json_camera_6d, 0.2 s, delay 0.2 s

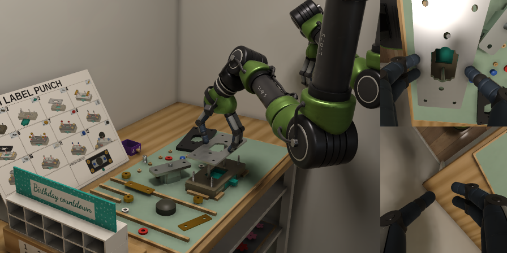R 404 -136 1513, -1 93 37, -88 17 -44, 23, tips 0 -21 146, 12 19 147, -12 20 147. L 77 42 1256, -1 93 37, -85 -20 48, 64, tips 0 40 145, 12 -42 147, -12 -42 147. Base. Camera 630, 2 -93 -37
{"right": {"position": [0.404, -0.136, 1.513], "rotation": [0.473, 0.335, -0.815, -0.881, 0.165, -0.444], "gripper": 0.023, "thumb": [0.000, -0.021, 0.146], "index": [0.012, 0.019, 0.147], "middle": [-0.012, 0.020, 0.147]}, "left": {"position": [0.077, 0.042, 1.256], "rotation": [-0.521, 0.307, -0.796, -0.853, -0.198, 0.483], "gripper": 0.064, "thumb": [0.000, 0.040, 0.145], "index": [0.012, -0.042, 0.147], "middle": [-0.012, -0.042, 0.147]}, "base": [0.000, 0.000, 0.000]}

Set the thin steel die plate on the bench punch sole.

{"right": {"position": [0.404, -0.136, 1.513], "rotation": [0.473, 0.335, -0.815, -0.881, 0.165, -0.444], "gripper": 0.023, "thumb": [0.000, -0.021, 0.146], "index": [0.012, 0.020, 0.147], "middle": [-0.012, 0.019, 0.147]}, "left": {"position": [0.075, 0.052, 1.262], "rotation": [-0.521, 0.307, -0.796, -0.853, -0.194, 0.484], "gripper": 0.050, "thumb": [0.000, 0.003, 0.133], "index": [0.012, -0.011, 0.140], "middle": [-0.012, -0.011, 0.140]}, "base": [0.000, 0.000, 0.000]}
